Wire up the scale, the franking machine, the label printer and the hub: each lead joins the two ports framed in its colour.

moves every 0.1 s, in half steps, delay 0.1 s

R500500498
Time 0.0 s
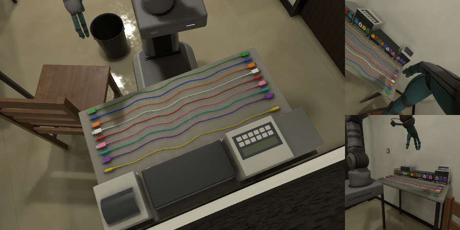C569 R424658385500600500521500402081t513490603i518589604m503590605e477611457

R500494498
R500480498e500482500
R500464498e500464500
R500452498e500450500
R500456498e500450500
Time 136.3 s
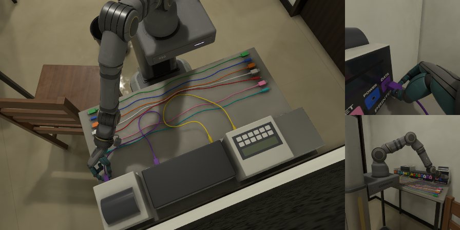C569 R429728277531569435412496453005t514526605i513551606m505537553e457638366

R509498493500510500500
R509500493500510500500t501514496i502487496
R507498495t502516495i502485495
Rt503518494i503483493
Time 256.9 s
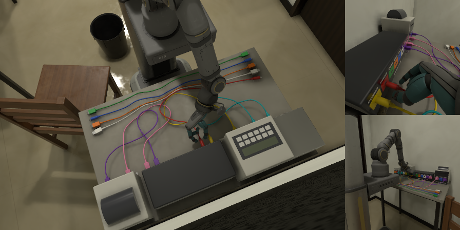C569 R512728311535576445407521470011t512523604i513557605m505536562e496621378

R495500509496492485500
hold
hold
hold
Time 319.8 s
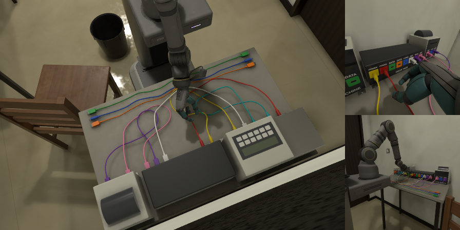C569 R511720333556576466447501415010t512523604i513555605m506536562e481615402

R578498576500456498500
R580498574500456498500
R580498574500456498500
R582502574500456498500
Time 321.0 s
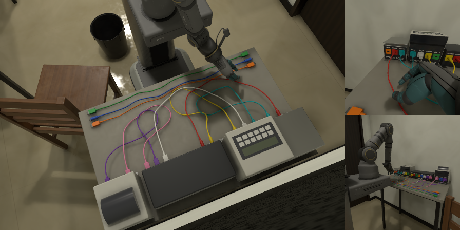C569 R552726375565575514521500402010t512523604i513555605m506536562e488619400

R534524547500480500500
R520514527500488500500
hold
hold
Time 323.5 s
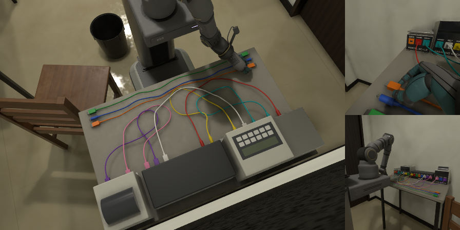C569 R566739389563574522533500406005t513526604i513551605m506536561e502633393

Rm500500497
hold
Rm500500497
hold
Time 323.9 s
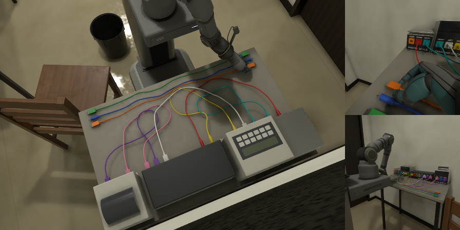C569 R566739389563574522533500406005t513526604i513551605m506537557e502633393

hold
R501490496500504500500t501515495i502486495m500500498
R501476494500508500500t501513496i502488496m500500498
R501456490500516500500m500500498
R504440486500522500500m500501498
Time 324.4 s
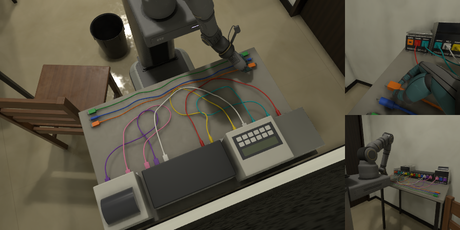C569 R566736388564574519529500404005t513527604i513551605m506537554e501629395

R507428481500532500500
R507428477500538502500
R506440473500544502500
R506458473500544500500t501514495i502486495
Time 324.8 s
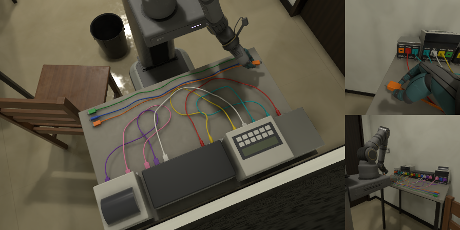C569 R567725385566575507511500401005t513527604i513551605m506538553e500621402

R504476470500544500500t502517494i503484494
R505490468500544500500t502515495i503485495
R503498466500544502500t501512497i502488496
R503500466500544502500
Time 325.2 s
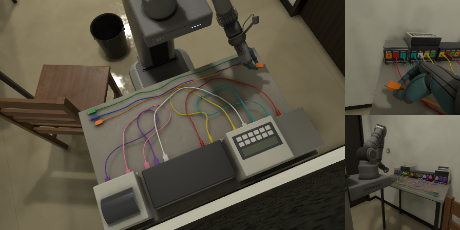C569 R568721378565575488481501402005t513527604i514551605m506538553e504619409

R503500466500544502500
R503500466500546500500
R505500466500546500500
R505500466500544500500
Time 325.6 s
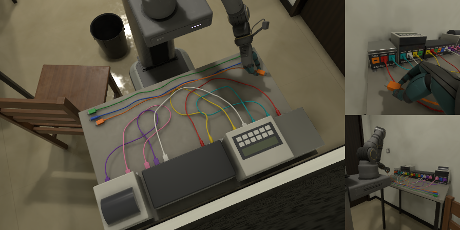C569 R569721372559575470455500411005t513527604i513551605m506538553e509622408

R505498466500544502500
R505498466500544502500
R505498466500544500500
R505500466500544500500
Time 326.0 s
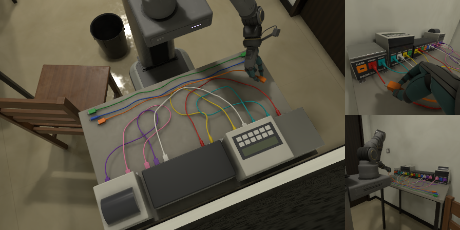C569 R570721366550576457435500424005t513527604i513551605m506538553e513626407

R505500466500544500500
R505500466500544500500
R505498468500542500500
R504498470500540500500
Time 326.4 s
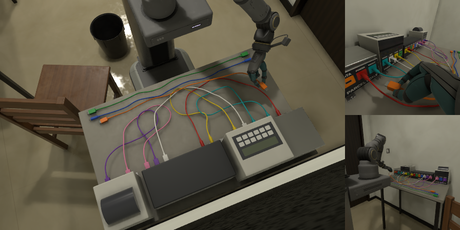C569 R571721359535576444415500447005t513527604i513551605m506538553e519634405

R504498472500534500500t503513496
R503500478500526500500
R502500486500516500500
hold
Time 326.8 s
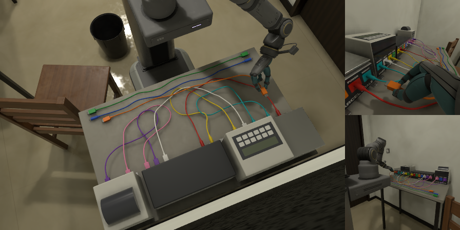C569 R571721355525576440408500462005t514527604i513551605m506538553e521639404

hold
hold
hold
B502503500
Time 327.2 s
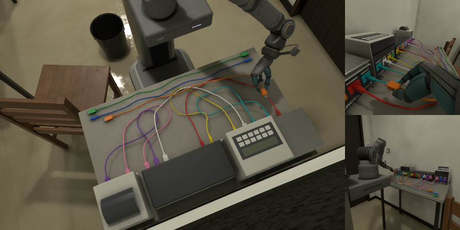C569 R571721355524576439407500464005t514527604i513551605m506538553e522640404

B510512500
B520524500
B528532500
B528532501
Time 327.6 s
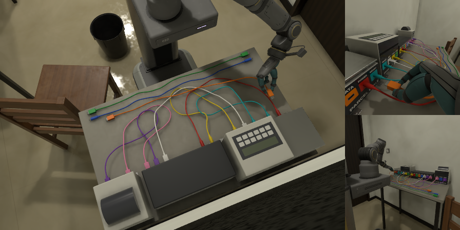C569 R582721351524576439407500464005t514527604i513551605m506538553e532640400

B521524501
R494496501
hold
Rt500513496
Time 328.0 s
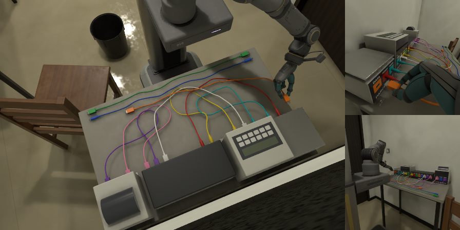C569 R589721348524576439407500464005t514527604i513551605m506538553e540640398

hold
hold
hold
hold
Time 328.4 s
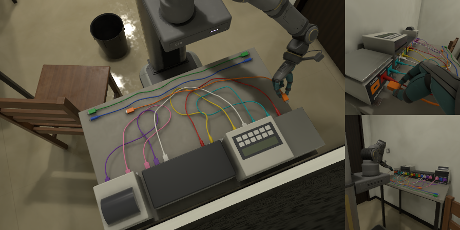C569 R589721349524576439407500464005t513527604i513551605m506538553e540640398

R504516486
R508534475
R510540471
R507532477
R504516486
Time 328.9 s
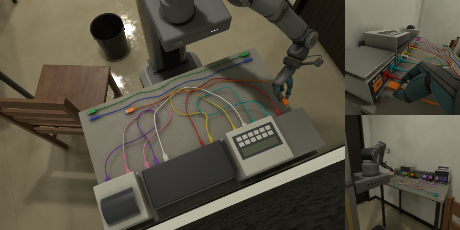C569 R591726346523576439407500464005t513527604i513551605m506538553e542645397

hold
hold
hold
R501500492502500500500t502512496i502489496
R504502484t502511496i502490497
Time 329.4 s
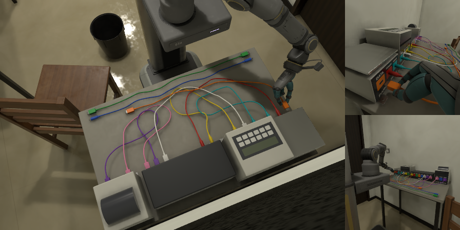C569 R591728344524576439407500464005t513527604i513551605m506538553e543647396

R505502480502502498500i501491497
R502500484t501509497
R502498488
R503498492
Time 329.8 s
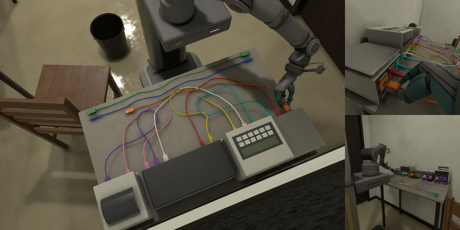C569 R592728341524576440407501464005t514527604i513552605m506538553e543649396

R503500492500506500500
R505500493500510500500t501511497i502489497
R503500492t501513496i502487496
Rt503515495i503485495
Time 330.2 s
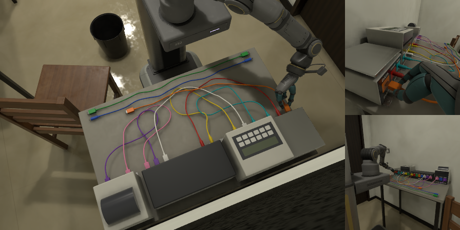C569 R593728341521576439405501468005t512527604i513552605m506538553e544652396

Rt504517494i503483493
Rt504518493i503481492
Rt504519493i503481492
hold
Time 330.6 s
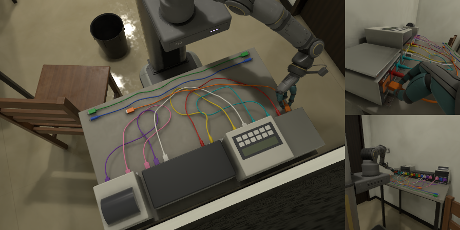C569 R593728341521576439405501469004t512527604i513551605m506538553e544652396

Rt504518493i503482493
R498500498t504517494i503484494
R496500501t504515495i503486495
R493500507t503514495i502486495
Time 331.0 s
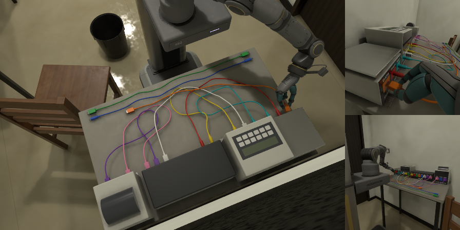C569 R593728341521576439405501469004t513527604i513551605m506538553e544652396

R492498511i502487495
Rt502511496i501489496
Rt501506498i501494498
Rt501504499i501495499
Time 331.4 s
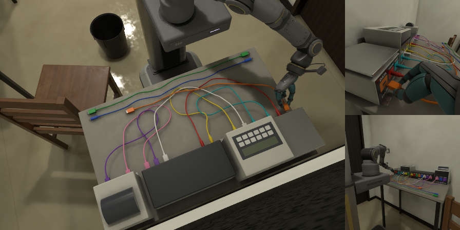C569 R592728342521576439405501469005t514527604i513552605m506538553e544650396

Rm500500501
hold
hold
hold
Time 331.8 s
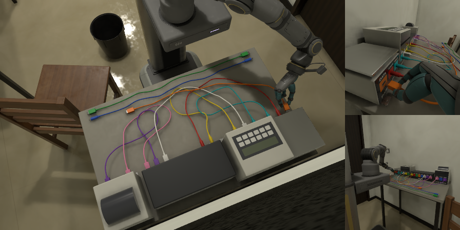C569 R592728342521576439405501469006t514526604i513552605m506538554e544650396

R498500500
R496500499
hold
hold
R498498500
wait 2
R498498498500492500500t501506499i501493498m500500501
R497498495502482502500t501508498i501492497
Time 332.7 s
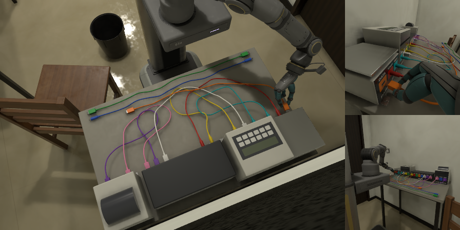C569 R592728342521576439405501469006t514526604i513552605m506538554e543650396

R497498495502480502500i501491497m500500499
R497498495502482502500t501509497i501491497
R499500494
R501498492
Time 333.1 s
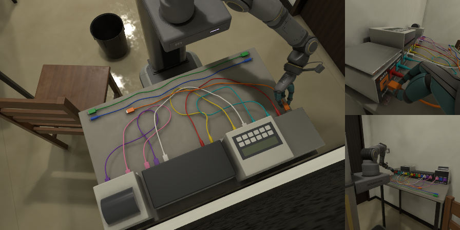C569 R592728342526577442409500458005t514527604i513552605m506538553e541647395

R503498492
R503498492500502498500
R503498492500506498500
R503500492500510500500
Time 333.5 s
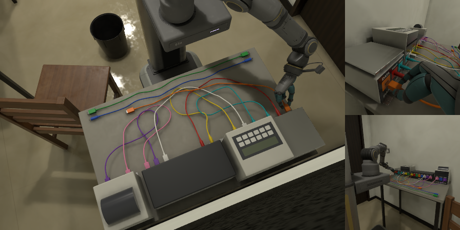C569 R593728341527577442409500458005t514527604i513552605m506538553e542648395

R503500494500508500500t502511497i502489497
Rt502513496i502487496
Rt503515495i503484494
Rt503517494i503482493
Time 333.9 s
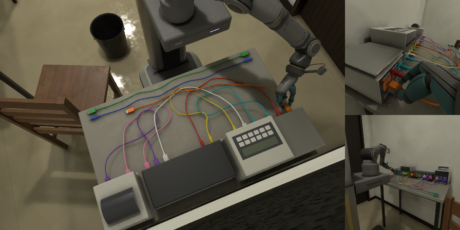C569 R593728340525577441408500462005t513527604i513552605m506537553e543649396

Rt503519493i503480492
Rt504523490i505477489
R501502494500502500500t504527488i505473487
R501504494t504527487i506472486
R503502494t504527487
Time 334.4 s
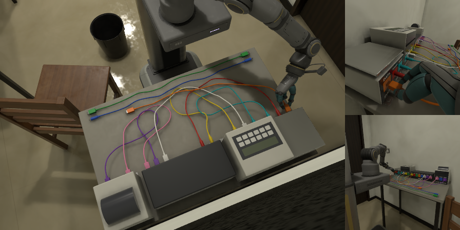C569 R593728340524577441407500462004t513528604i513551605m506537553e543650396

R503498494500502498500
R501494492500504498500
R499494492
R497498490
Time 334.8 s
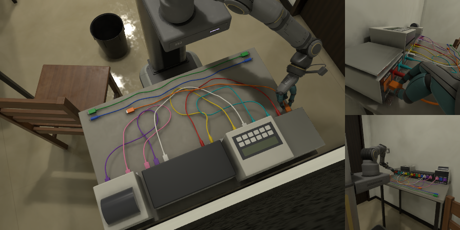C569 R593728340523577441407501464003t513529603i513552605m506537553e543650396

R495502489500502500500
R499504490
R501504492498504500500
R503500492
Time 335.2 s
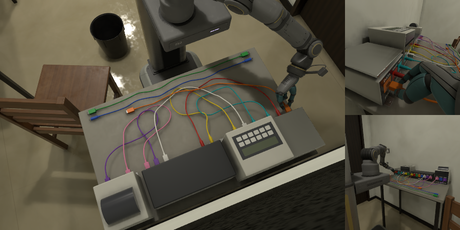C569 R593728340523577441406501465003t511529603i513552605m506537553e543651396

hold
R501498492500500500500
R501500492
Rt507526488i506471485
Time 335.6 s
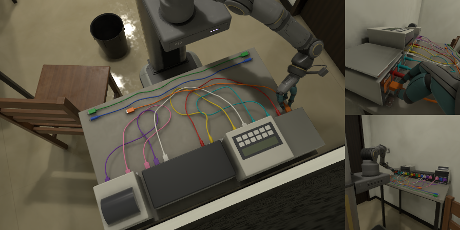C569 R593728340522577440406500466003t511529603i513552605m506537553e543651396

hold
hold
R504502488500506500500t508534481i508464478
R506502485500510500500t508536479i509463476
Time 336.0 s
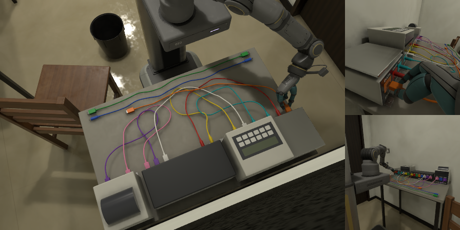C569 R593728340522577440406500466003t512529603i513552605m506537553e544652396

R509502481500514500500t509536478i509463475
R507502481500512498500
R505502480498508498500
Rt507535479i509462475
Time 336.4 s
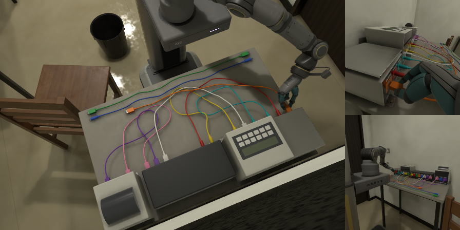C569 R594728339517578439404500473002t511530603i513552605m506537553e545656397

R503500482
hold
hold
hold
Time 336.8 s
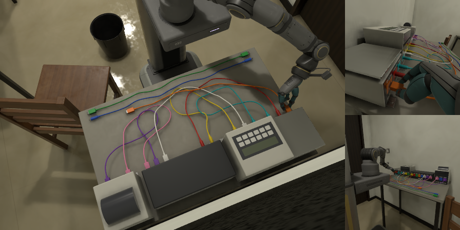C569 R594728339517577439403500474002t508531602i513553605m506537553e546657397

R499500494498498500500t506521491i505476489
R494500499498496500500t501502500i501497500
R494500499t500499500i500501500
Rt500499500i500501500
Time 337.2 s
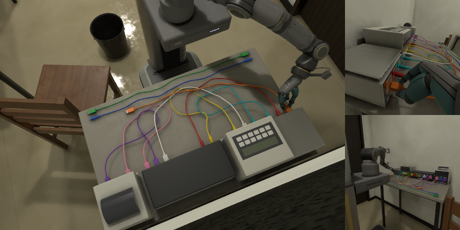C569 R594728339517577438404500473004t508529603i513554606m506537553e545655396

R496500497t500499499i500501499
Rt500498500i500502500
Rt502492501i500505500m500499503
Rt504492502m500499506
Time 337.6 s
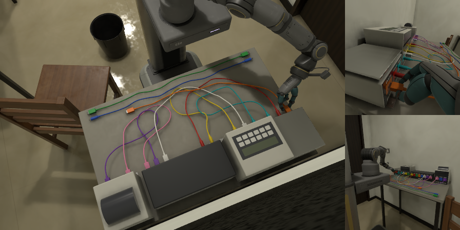C569 R594728339518577438404500473007t508527603i513557606m506537553e545655396

Ri500501500m500499506
R498500502t503498501m499500505
R493502507498494500500m499500504
R488504514496490499500t501500500m500500502
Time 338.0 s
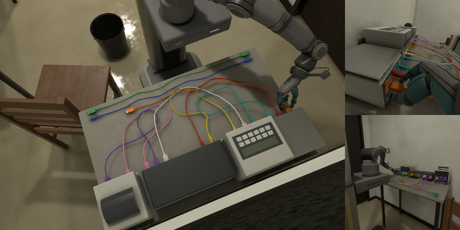C569 R594728339518577438404500473015t511520604i513559606m506536559e545655396

R485506518494486499500m500500502
R485506520496486497500
R490506515
hold
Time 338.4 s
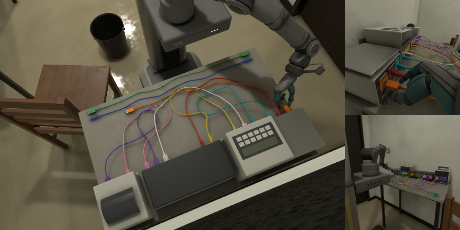C569 R592729342523575438406500466014t512520604i513559606m505536562e543650396

R498500502
R498498500500500500500
hold
Rt500503500i500496500
R496500499498500500500t500505500i500494500
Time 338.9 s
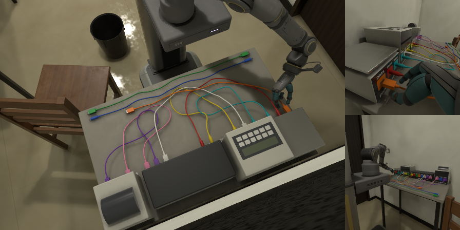C569 R591730343524575438407500464014t512521604i513558606m505536562e543649396

Ri500493500
R496500499t500504500i500493500
Rt501504500i501493500
R502494500t500504500i501493500
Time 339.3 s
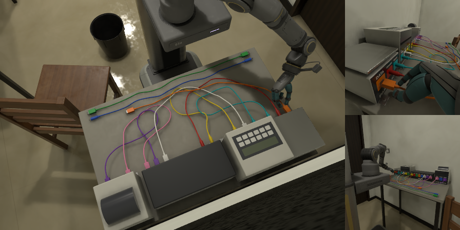C569 R591730343524574437407500464004t512526604i513550606m505536562e543649396

R506492501t500504500i501493499
R508492499t500504500i501494499
R507496495500502500500i500498499
R503496492t501504499i501494498
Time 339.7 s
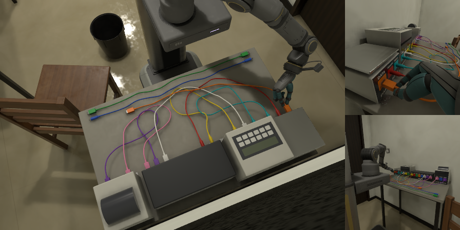C569 R592729343524574437407500464000t512529605i514546606m505536562e543649397

R503498490500502500500t501508497i502489496m500500498
R501498490500502500500t501511496i502486495m500500497
R501500492
R501500492m500500497
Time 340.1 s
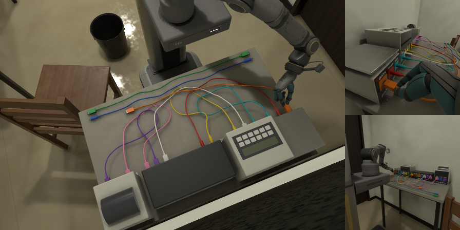C569 R592729343523574437406500466000t512530604i514545606m505536559e544650397

Rm500500497
hold
Rm500500497
R499502490
R500504488
R500504486500502500500m500500498
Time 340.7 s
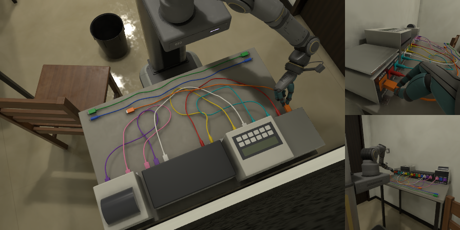C569 R592729343523574437406500466000t512530604i514545606m505536555e544650397

R502502484
hold
R502498486m500501499
hold
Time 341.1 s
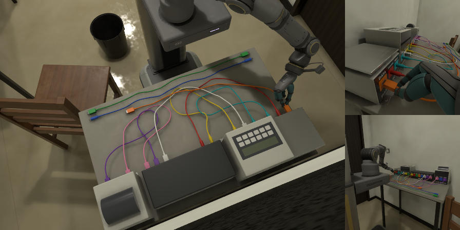C569 R592729342522575437406499467000t511531604i514545606m505537554e544651397

hold
hold
R502498486
R502496484498502500500
R505496482
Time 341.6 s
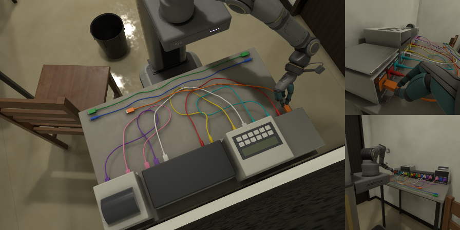C569 R592729342522575437406499467000t511531604i514545606m505537553e544651397

R505498480498504500500
hold
hold
hold
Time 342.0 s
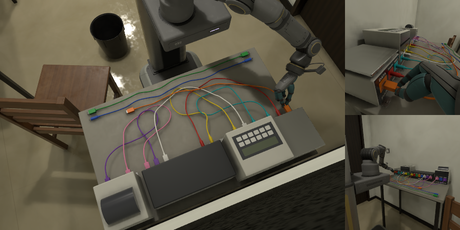C569 R592729342520574436405499469000t510531604i513546606m505537553e544652397

R509502483
R511502481
R511502479498500498500
R507502481500502498500
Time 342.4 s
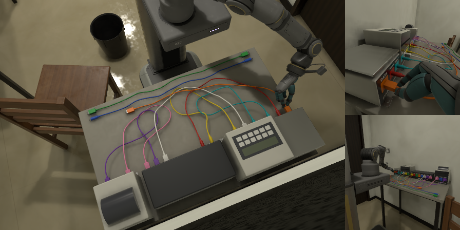C569 R593729341519574436405499470000t511532604i513546606m505537553e545653397

R507500483
hold
hold
R501500494498496500500
R495498503498494500500t503505498i502490496m500500502
